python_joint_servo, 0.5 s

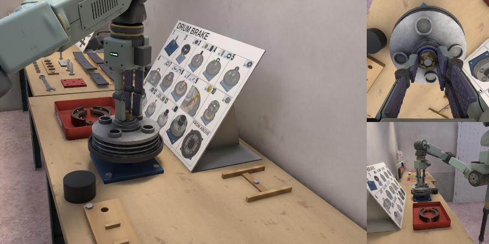R joints 54 107 -67 113 -65 103 -84, 623 47 133, 0 0 -100, 50 86 -1, 29. Torso joints 568. Base. Camera 672 -670 410, 9 92 -39, 100 -7 7
arm.servo_j([0.942, 1.867, -1.174, 1.980, -1.129, 1.800, -1.464])
arm.gripper.move(0.029)
torso.move(0.568)
base.move(0.000, 0.000, 0.000)

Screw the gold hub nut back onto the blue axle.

arm.servo_j([0.943, 1.867, -1.174, 1.983, -1.132, 1.798, -2.330])
arm.gripper.move(0.010)
